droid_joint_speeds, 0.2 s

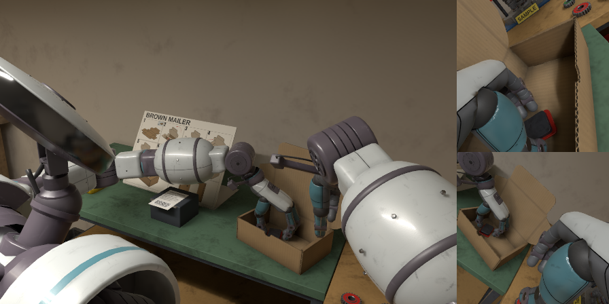R joints -5 94 73 136 88 -73 38, 555 -311 1086, 13 4 -99, 96 26 14, 36, tips 21 30 153, 30 86 155, 6 86 155. L joints 116 27 -77 95 82 -61 -6, 780 -97 864, 7 1 -100, -34 94 -2, 46, tips 21 -26 153, 29 -93 155, 6 -91 154. Torso joints 280. Base. Camera -108 -528 1470, 77 53 -34, 58 -82 3

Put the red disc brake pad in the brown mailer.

[0.01, -0.02, 0.01, 0.01, 0.01, -0.01, 0.00, 0.70, 0.000, 0.000, 0.000, 0.000, 0.000, 0.000, 0.000, 0.000, 0.000, 0.10, 0.00, 0.08, 0.02, 0.08, -0.12, 0.03, 0.80, 0.005, -0.072, -0.012, 0.000, 0.046, -0.008, 0.000, 0.022, -0.002, 0.000, 0.000, 0.000, 0.00]
